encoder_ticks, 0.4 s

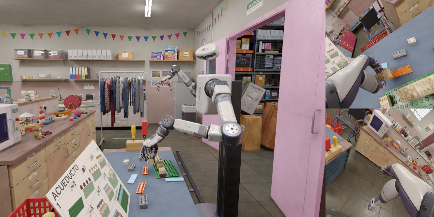R joints -44 73 89 122 92 -98 15, 340 -477 451, 0 0 -100, 100 0 0, 96, tips 15 -12 123, 21 106 124, 4 106 125, -13 107 122, -28 104 102. L joints 1 52 -12 117 27 -69 43, 489 358 109, 2 0 -100, -98 -20 -2, 26, tips 15 -26 124, 24 -67 125, 6 -68 125, -10 -42 56, -22 -41 51. Torso joints 800. Base. Camera 491 1399 522, -7 -99 -13, -100 7 0
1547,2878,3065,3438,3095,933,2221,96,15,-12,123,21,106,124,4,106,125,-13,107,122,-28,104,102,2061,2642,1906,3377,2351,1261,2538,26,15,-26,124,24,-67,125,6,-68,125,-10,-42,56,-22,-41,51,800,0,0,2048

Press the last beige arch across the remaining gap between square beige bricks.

1546,2878,3064,3438,3094,934,2221,96,15,-12,123,21,106,124,4,106,125,-13,107,122,-28,104,102,1873,2707,1996,3476,2343,1315,2592,12,16,-44,119,23,-57,123,6,-60,122,-10,-42,57,-21,-40,52,801,0,0,2048
